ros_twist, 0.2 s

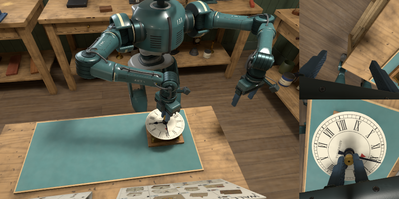R 445 -146 945, 0 0 -100, 97 23 0, 18. L 520 197 994, 0 0 -100, 9 -100 0, 90. Base. Camera 916 -423 1632, -63 27 -73, 38 93 1

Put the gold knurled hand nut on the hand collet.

right_twist: {linear: {x: 0.000, y: 0.000, z: 0.000}, angular: {x: -0.01, y: 0.00, z: -1.18}}
right_gripper: {position: 0.001}
left_twist: {linear: {x: 0.000, y: 0.000, z: 0.000}, angular: {x: 0.00, y: 0.00, z: 0.00}}
left_gripper: {position: 0.090}
cmd_vel: {linear: {x: 0.000, y: 0.000}, angular: {z: 0.00}}
